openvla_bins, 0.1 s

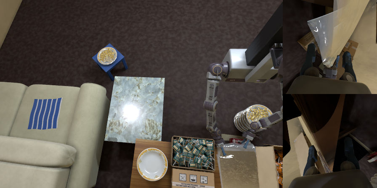R 658 475 1449, 34 93 13, -5 -12 99, 72. L 826 409 1423, -35 90 25, -34 12 -93, 72. Base. Camera 1987, -12 -35 -93

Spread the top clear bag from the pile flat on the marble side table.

128 128 128 128 128 128 253 128 126 128 128 128 128 255 128 128 128
